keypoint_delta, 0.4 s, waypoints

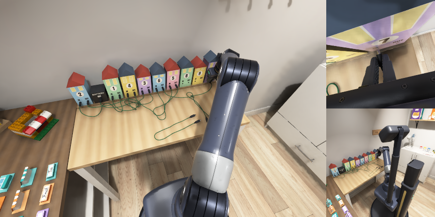R 296 551 741, -12 90 41, 96 0 27, 11. Base. Head -16 48. Camera 601, 0 74 67, 100 0 0

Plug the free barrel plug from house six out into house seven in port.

R495500514510500504489500498 B500500500
